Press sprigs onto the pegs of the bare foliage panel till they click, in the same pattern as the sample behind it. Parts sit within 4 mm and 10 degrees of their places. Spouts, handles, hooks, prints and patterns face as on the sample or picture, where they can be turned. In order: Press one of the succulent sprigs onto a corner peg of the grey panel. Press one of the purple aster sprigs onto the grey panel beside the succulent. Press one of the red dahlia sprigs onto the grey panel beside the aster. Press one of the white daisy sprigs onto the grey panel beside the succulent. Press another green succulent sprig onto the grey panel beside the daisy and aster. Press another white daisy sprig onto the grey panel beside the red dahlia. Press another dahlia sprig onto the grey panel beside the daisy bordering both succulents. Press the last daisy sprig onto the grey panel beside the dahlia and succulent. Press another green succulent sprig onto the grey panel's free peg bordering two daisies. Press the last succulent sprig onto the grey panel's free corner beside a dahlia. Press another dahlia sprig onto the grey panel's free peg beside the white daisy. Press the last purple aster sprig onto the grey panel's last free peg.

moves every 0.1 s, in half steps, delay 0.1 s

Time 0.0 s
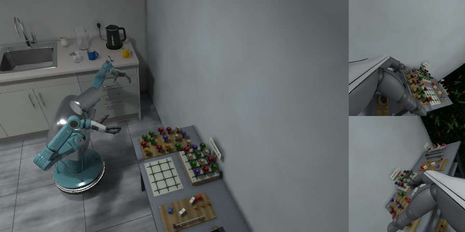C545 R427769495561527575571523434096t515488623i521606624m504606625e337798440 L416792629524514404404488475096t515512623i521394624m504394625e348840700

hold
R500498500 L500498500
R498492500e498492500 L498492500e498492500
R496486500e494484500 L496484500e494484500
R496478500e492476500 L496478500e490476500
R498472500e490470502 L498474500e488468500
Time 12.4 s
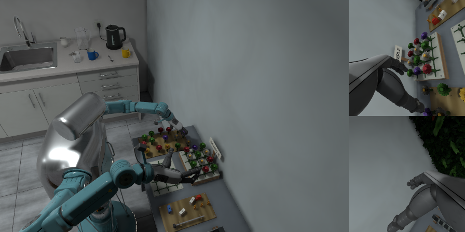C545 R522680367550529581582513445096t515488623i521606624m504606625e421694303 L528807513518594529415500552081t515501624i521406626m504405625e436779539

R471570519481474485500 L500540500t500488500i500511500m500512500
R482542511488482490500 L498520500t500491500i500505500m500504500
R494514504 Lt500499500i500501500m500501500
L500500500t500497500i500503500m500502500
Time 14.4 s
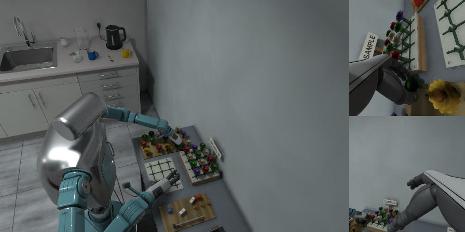C545 R506732381506564577588461527096t515488623i521606624m504606625e436746293 L531844515518594529415500552041t515482624i521425626m504425625e433788531

Li500499500m500504500
Li500499500m500504501
Lm500504500
Lt500498500i500502500m500499500
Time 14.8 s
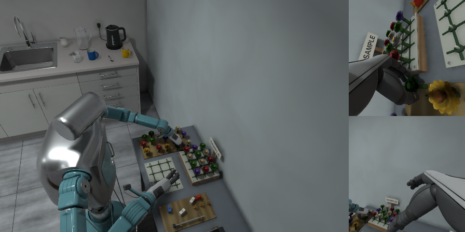C545 R506732381505565576587460528096t515488623i521606624m504606625e436746293 L531844515518594529415500552041t515483624i521425626m504429625e433788531

R502514504496494496500 Lt500493499i500505499m500500499
R506536512488482490500 L500498502t500494500i500504500m500499500
R507554516483474485500 L500494502m500502500
R505560516479472483500 L502486500i500503500
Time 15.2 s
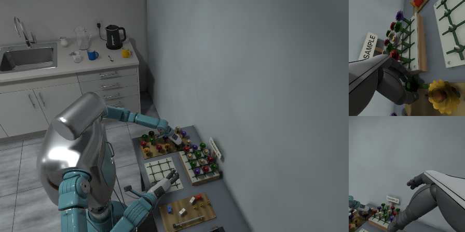C545 R507738383502569573582458538096t515488623i521606624m504606625e440752296 L531844516518594529415500552038t515481624i521427626m504428625e433788531

R503560516479472483500 L498474496t500498499i500503499
R501562514481472483500 L494462490
R502564512481472483500 L483458473500502502500
R502566512479472483500 L468462447500504502500
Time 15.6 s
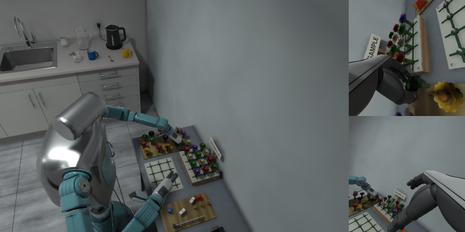C545 R507752385497579561566456560096t515488623i521606624m504606625e446760301 L530837514518594529415500552037t515481624i521428625m504430625e432787533

R504566510479472483500 L455474428500506500500i500501500
R502568510481472483500 L447488418500506500500m500499500
R500572508481472483500 L449500418500506500500t501498500
R502574508479472481500 L457512426500506500500i500502500m500500499
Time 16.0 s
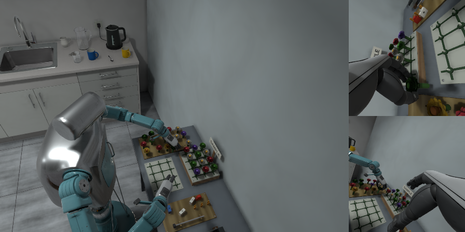C545 R508766387496588548546459579096t515488623i521606624m504606625e450766306 L520833498519594529417500556037t515481624i521428625m504429625e427791531

R502578508479472481500 L468520445m500501500
R500584508481472483500 L479526467t500498500
R500568506484478487500 L491520484
R500532502 L496510494
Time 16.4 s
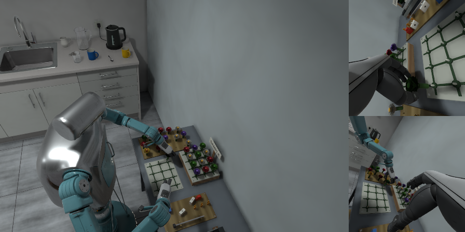C545 R508784389499594534523467591096t515488623i521606624m504606625e452772310 L514837488519594528418500557037t515481624i521428626m504430625e425794528

R500506500
R498500500500500500500
hold
hold
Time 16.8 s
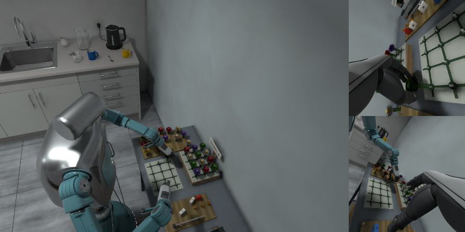C545 R508786389500595532520468593096t515488623i521606624m504606625e452772310 L513838488519594528418500557037t515481624i521428626m504430625e425794528

R502542502492488494500
R502586504484480487500
R500600504488486492500
R500590502496494496500
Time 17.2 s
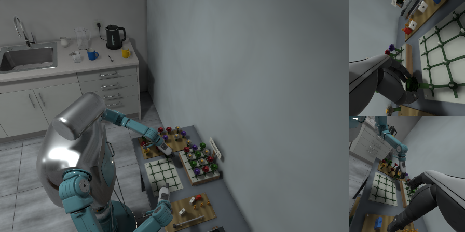C545 R508801389502597526510474596096t515488623i521606624m504606625e452776313 L514838488519594528418500557037t515481624i521428626m504430625e425794528

R500570500
R498546500
R500524500
hold
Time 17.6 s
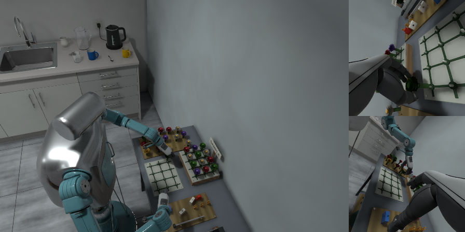C545 R508812389502597526509474596096t515488623i521606624m504606625e449780314 L513837488519594528418500557037t515481624i521428626m504430625e425794528

R500500500
Lt501497500i500502500
hold
hold
L500504500502500494500i499503499m500501500
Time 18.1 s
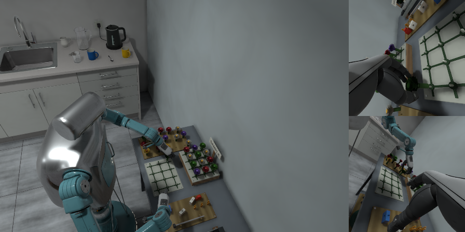C545 R508812389502597526509474596096t515488623i521606624m504606625e449780314 L513837488519594528418500557036t516480624i521428626m504430625e425794528

L498508500507500486500t500498500
L496510498509500484500
L498510498
L500512498
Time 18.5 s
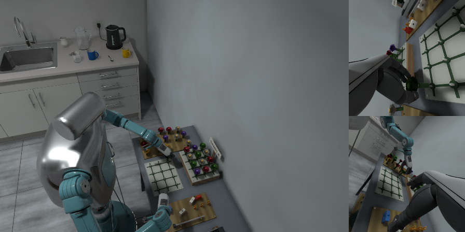C545 R508812389502597526509474596096t515488623i521606624m504606625e449780314 L513839488527591532418504557036t516481624i521429625m504431625e421796527

L500512500
L500512500
L500500500
L500492500
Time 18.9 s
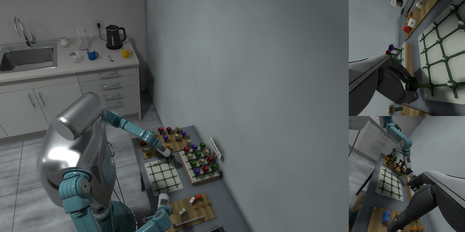C545 R508812389502597526509474596096t515488623i521606624m504606625e449780314 L513841488527591532418504557035t515481624i521429625m504431625e421797526

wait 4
Lt500498500i500501500
Lt500499500
Lt500501500i500499500m500499500
Lt500502500i500499500m500498500
Lt500503500i500498500m500497500
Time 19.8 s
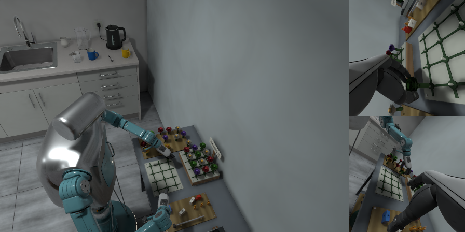C545 R508812389502597526509474596096t515488623i521606624m504606625e449780314 L513840488527591532418504557037t515481624i521428625m504430625e421796526

Li500497500m500497500
Li500498500
Lt500499500i500498500m500496500
Lm500497500
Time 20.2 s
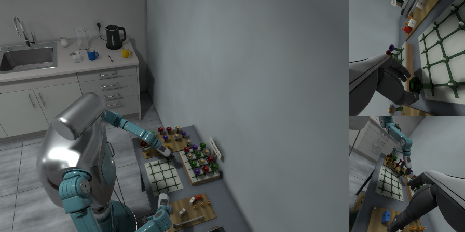C545 R508812389502597526509474596096t515488623i521606624m504606625e449780314 L513840488527591532418504557042t515483624i521426625m504426625e421796526

L500506500
L500510500
L500512500
L500512500
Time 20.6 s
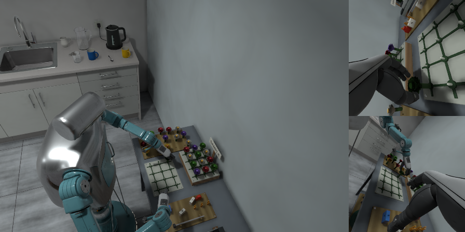C545 R508812389502597526509474596096t515488623i521606624m504606625e449780314 L514842488527591532418504557042t515482624i521425625m504424625e421797526

L500510500
hold
hold
hold
Li500505500m500505500
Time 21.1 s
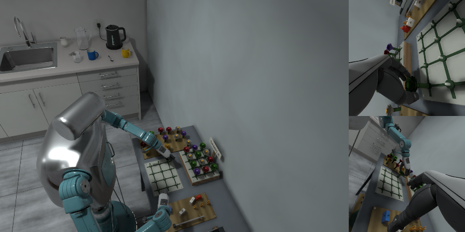C545 R508812389502597526509474596096t515488623i521606624m504606625e449780314 L514843488527591532418504557042t515482625i521425625m504424625e421797526

hold
Li501500500m500505500
Lm500505500
Lm500506500
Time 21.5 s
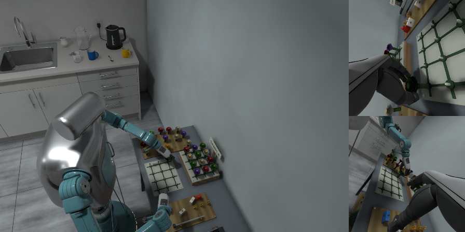C545 R508812389502597526509474596096t515488623i521606624m504606625e449780314 L514843488527591532418504557040t515483625i521426625m504429626e421797526

Lt501487498i500508499m500504499
Lt502477495i499515497m500506497
Lt501483497i499510498m500503498
L500504500t501482496i499512497m500504498
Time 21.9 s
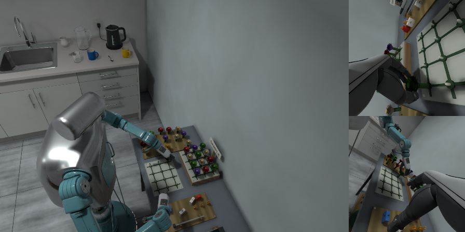C545 R508812389502597526509474596096t515488623i521606624m504606625e449780314 L514843488527591532418504557036t515480624i521428625m504431625e421797526

L500512500t501479495i499514497m501505498
L498516500t502476494i499516496m501506498
L498520502t503473493i499518496m501508498
L500522502t504470491i499520494m501508497
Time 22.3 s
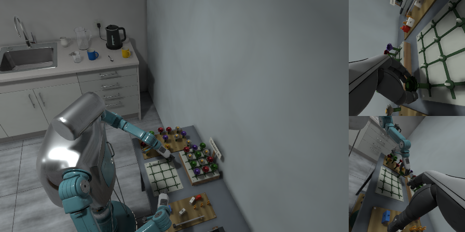C545 R508812389503597526509474596096t515488623i521606624m504606625e449780314 L514844488528590532418505557035t514480624i521428625m504431624e420797525

Lt504468490i500520494m501509497
L498514502
L498498502
L498492502
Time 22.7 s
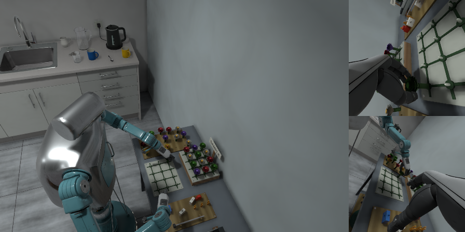C545 R508812389502597526509474596096t515488623i521606624m504606625e449780314 L514843488528591532418505557035t514480624i522429625m504431625e420797525

L500492500
hold
hold
hold
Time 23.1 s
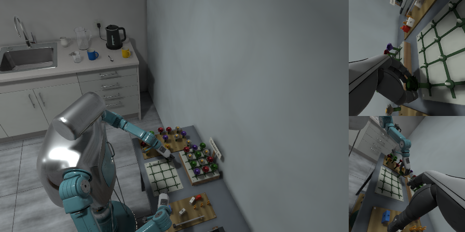C545 R508812389502597526509474596096t515488623i521606624m504606625e449780314 L514843488527591532418504557035t515480624i522428625m504432625e420797526

L500496500t502477494i498516496m500507498
L500498500t501492499i499505499m500502499
Lt500501500i500499500m500499500
L500496500t500501500i501499500m500498500
L500496500500500500500t500501500i500498500m500497500
L498496502t500502500i500498500m500496500
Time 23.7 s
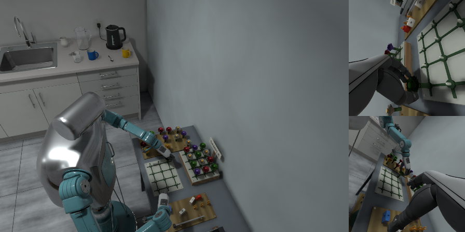C545 R508812389502597526509474596096t515488623i521606624m504606625e449780314 L514842488528591532418505557039t515482624i523426625m504430625e421797526

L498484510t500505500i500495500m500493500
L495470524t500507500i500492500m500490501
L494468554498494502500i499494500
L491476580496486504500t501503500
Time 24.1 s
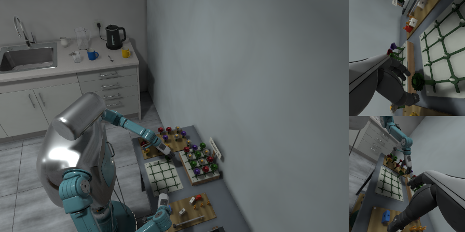C545 R508812389502597526509474596096t515488623i521606624m504606625e449780314 L513837494527591532417504556053t514488624i522419625m504420625e419794531

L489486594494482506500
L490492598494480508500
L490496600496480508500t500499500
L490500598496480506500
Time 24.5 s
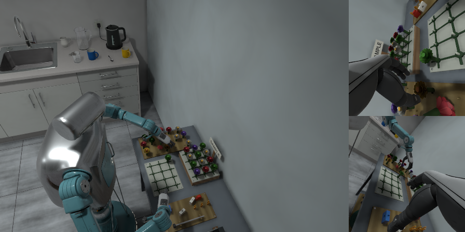C545 R508812389502597526509474596096t515488623i521606624m504606625e449780314 L510835515518593531410502544054t515488624i521419625m504419625e415786540

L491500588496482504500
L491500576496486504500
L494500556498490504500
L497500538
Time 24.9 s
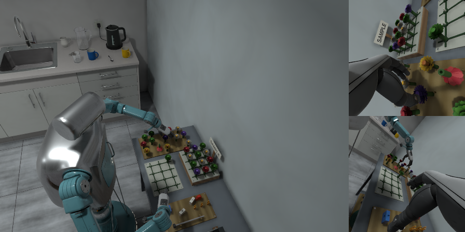C545 R508812389502597526509474596096t515488623i521606624m504606625e449780314 L508835531511595530406501534054t515488624i521419625m504419625e412781545

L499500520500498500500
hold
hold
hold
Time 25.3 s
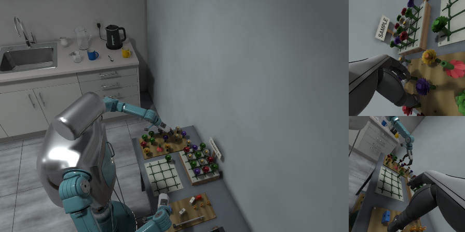C545 R508812389502597526509474596096t515488623i521606624m504606625e449780314 L508835534511595530406501533054t515488624i521419625m504419625e411780546

hold
hold
L498512498
L496524496500500502500
L496532496
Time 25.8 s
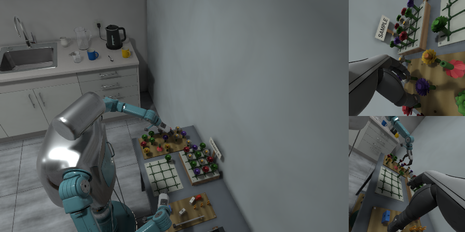C545 R508812389502597526509474596096t515488623i521606624m504606625e449780314 L508837533511595530406500533054t515488624i521419625m504419625e411781545

L498534498t500497500i500503500m500503500
L498528500t500495500i500505500m500505500
L498518500t500495500m500505500
Lt500496500i500505500m500505500
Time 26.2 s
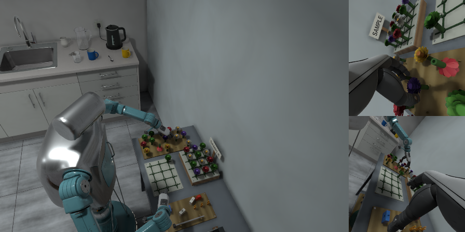C545 R508812389502597526509474596096t515488623i521606624m504606625e449780314 L508843533510595530406500533047t515485624i521422625m504422625e411783543

L500504500t500496500i500505500m500505500
Lt500496500i500505500m500505500
Lt500496500i500505500m500505500
Lt500501500i499500500m500501500
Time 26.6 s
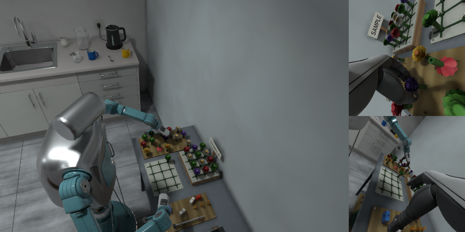C545 R508812389502597526509474596096t515488623i521606624m504606625e449780314 L507844533510595530406500533039t515481624i521427625m504428626e411783543

Lt500496499i500502499m500501499
L500498500t500493499i500503499m500501499
L500490502502498500500t500494499i500502499
L500480502t500496500i500502500m500502500
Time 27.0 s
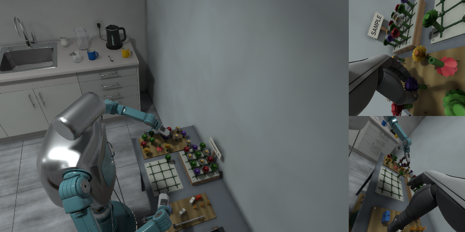C545 R508812389502597526509474596096t515488623i521606624m504606625e449780314 L507843533510595531405500532037t515480624i521428625m504428625e411783543

L500466498
L498452488t500498500
L495442462500504500500
L490442436500510500500i500501500
